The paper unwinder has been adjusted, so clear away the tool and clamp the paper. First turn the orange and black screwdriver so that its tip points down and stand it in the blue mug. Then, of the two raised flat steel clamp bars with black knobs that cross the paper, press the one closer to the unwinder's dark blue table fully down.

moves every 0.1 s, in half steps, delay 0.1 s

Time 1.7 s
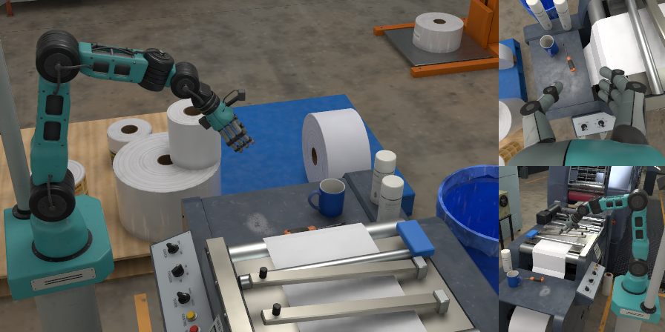C535 R500758643563577506511498401049t500465622i519529623m500529623r481529623

R562594542486480503500t500506500i500497500m500497500r500497500
R558598541486482501500t500513498i500494499m500494499r500494499
R553600538488484500500t500502500i500501500m500501500r500501500
R548602537488484500500
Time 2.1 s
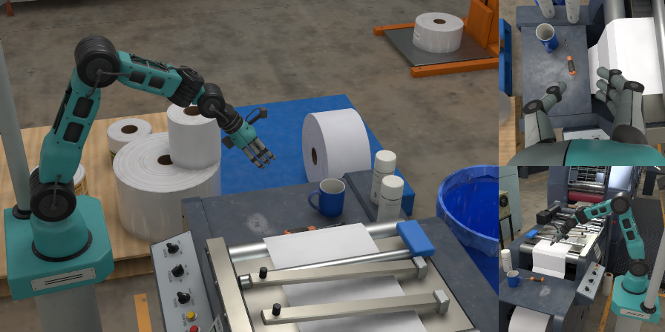C535 R513779652561579506525488404039t500473621i519526623m500526623r481526623

R548606533490486500500
R543608532492488500500
R541610528492490502500
R538610525494492501500
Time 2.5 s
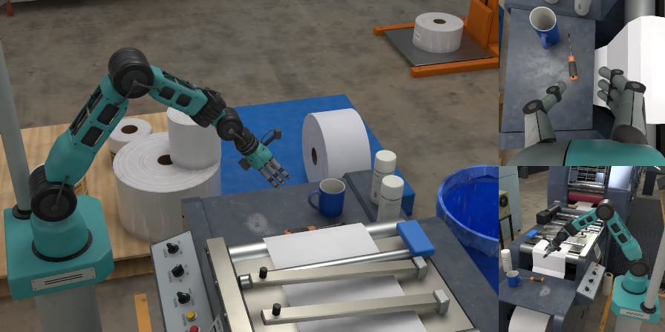C535 R522802659560580506534482408045t500470622i519530623m500530623r481530623

R535612521496494499500
R530614518498494498500
R525606513498496500500
R520592508
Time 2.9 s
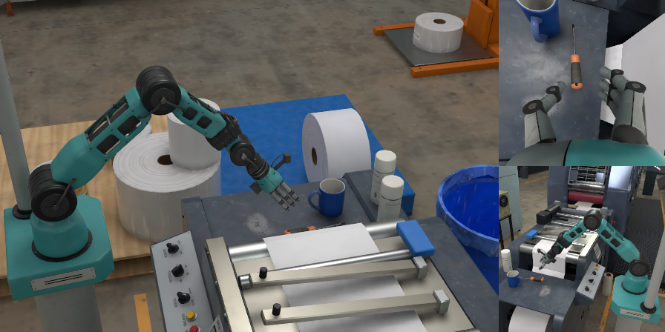C535 R529825663559580506537479410046t500470622i519530623m500530623r481530623

R513570505
R509550504
R505528503
hold
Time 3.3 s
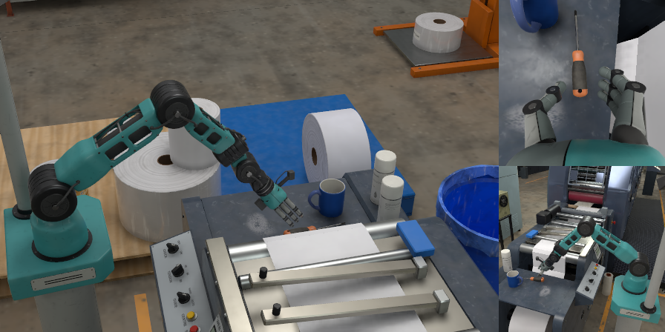C535 R531837664559580506537479410046t500469622i519530623m500530623r481530623

hold
R500502500
R504512499
R510526500
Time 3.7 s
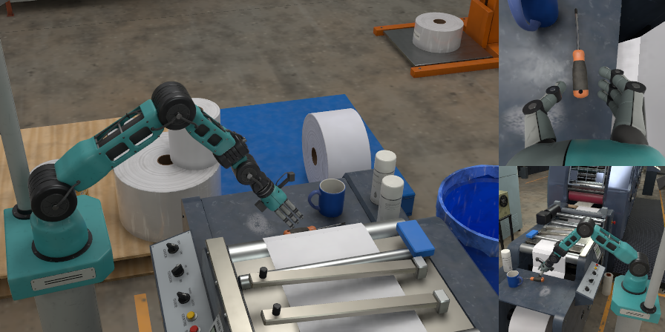C535 R532838664560580506537479410046t500469622i519530623m500530623r481530623

R516546501
R521560502
R519558502
R516544501t500501500i500498500m500498500r500498500
